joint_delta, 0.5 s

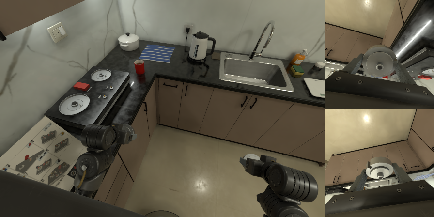R joints -8 4 -3 139 9 -97 -4, 421 -271 191, 56 0 -83, 0 100 0, 71. L joints -8 6 -5 139 11 -97 -4, 419 270 191, 56 0 -83, 0 100 0, 87. Torso joints 938. Base. Camera 125 19 771, 63 16 -76, 25 -97 0

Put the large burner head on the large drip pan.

R499500500502500500501494 L499500500502500500500494 B660500498
